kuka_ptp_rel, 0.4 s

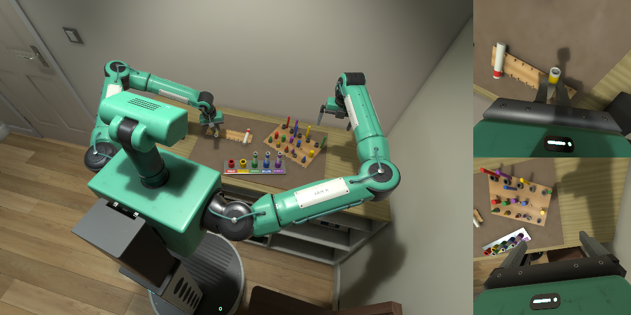R joints 113 53 -104 80 -77 97 -164, 649 -412 282, -1 0 -100, 18 -98 -1, 110. L joints 103 35 -115 108 -89 60 -81, 566 112 81, 11 -14 -98, -44 88 -18, 17. Torso joints 648. Base. Camera -183 -379 1044, 53 27 -80, 44 -90 -1

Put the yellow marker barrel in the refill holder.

R: PTP_REL {A1 0.05, A2 -0.03, A3 0.02, A4 -0.07, A5 0.03, A6 0.07, A7 -0.03}
L: PTP_REL {A1 -2.51, A2 -0.59, A3 4.27, A4 -1.63, A5 12.52, A6 -2.47, A7 2.95}
L: GRIP(12.8)
